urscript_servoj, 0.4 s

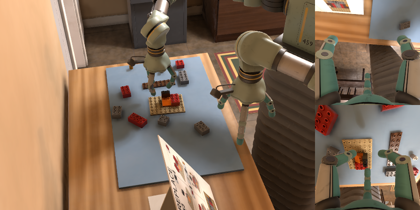R joints 83 74 -92 109 -125 99 -15, 414 -425 81, 0 0 -100, -94 -35 0, 59, tips 0 -38 147, 33 18 147, -32 18 147. L joints 100 12 -85 90 -121 120 -52, 482 -1 245, 0 0 -100, 0 -100 0, 142, tips 0 82 147, 71 -41 147, -71 -41 147. Torso joints 393. Base. Camera 1209 457 1066, -49 -55 -67, -72 69 -4
servoj([1.4471, 1.2903, -1.6081, 1.9058, -2.1822, 1.7205, -0.2603]) # right
rq_move(149) # right
set_thumb([0.000, -0.038, 0.147]) # right
set_index([0.033, 0.018, 0.147]) # right
set_middle([-0.032, 0.018, 0.147]) # right
servoj([1.7446, 0.2144, -1.4753, 1.5779, -2.1164, 2.0987, -0.9019]) # left
rq_move(0) # left
set_thumb([0.000, 0.082, 0.147]) # left
set_index([0.071, -0.041, 0.147]) # left
set_middle([-0.071, -0.041, 0.147]) # left
set_torso([0.393])
set_base([0.000, 0.000, 0.0000])

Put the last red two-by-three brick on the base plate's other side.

servoj([1.4930, 1.2660, -1.6624, 1.6488, -2.1230, 1.6776, -1.0460]) # right
rq_move(130) # right
set_thumb([0.000, -0.043, 0.147]) # right
set_index([0.037, 0.021, 0.147]) # right
set_middle([-0.037, 0.022, 0.146]) # right
servoj([1.7441, 0.2152, -1.4751, 1.5802, -2.1165, 2.0987, -0.9009]) # left
set_base([0.000, 0.000, -0.0002])
